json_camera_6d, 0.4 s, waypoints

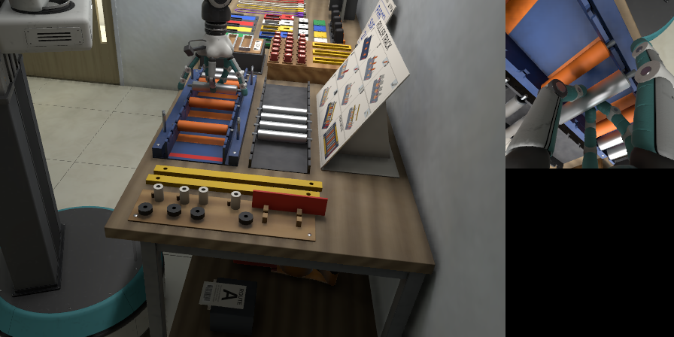R -110 -238 1311, -7 86 50, 9 -50 86, 23, tips 0 -21 146, 90 -29 145, 10 16 145, -10 16 145, -89 -29 145. Base. Camera 1425, 6 -82 -56
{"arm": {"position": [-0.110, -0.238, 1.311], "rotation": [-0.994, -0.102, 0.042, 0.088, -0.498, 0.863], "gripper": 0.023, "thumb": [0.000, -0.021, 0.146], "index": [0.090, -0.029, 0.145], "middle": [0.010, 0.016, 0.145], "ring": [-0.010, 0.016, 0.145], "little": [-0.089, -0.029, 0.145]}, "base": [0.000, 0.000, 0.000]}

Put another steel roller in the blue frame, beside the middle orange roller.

{"arm": {"position": [-0.111, -0.235, 1.312], "rotation": [-0.994, -0.102, 0.042, 0.088, -0.497, 0.863], "gripper": 0.009, "thumb": [0.000, 0.001, 0.132], "index": [0.089, -0.029, 0.145], "middle": [0.009, 0.000, 0.138], "ring": [-0.009, -0.001, 0.137], "little": [-0.090, -0.029, 0.145]}, "base": [0.001, 0.001, 0.000]}
